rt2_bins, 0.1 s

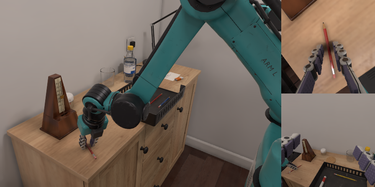R 468 -228 445, 92 39 -7, 36 -89 -29, 116. L 629 209 22, 37 -18 -91, -44 -90 0, 23. Camera 174 667 562, 43 -77 -46, -86 -51 6

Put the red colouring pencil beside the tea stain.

0 128 128 128 128 128 128 0 128 128 134 128 128 128 204
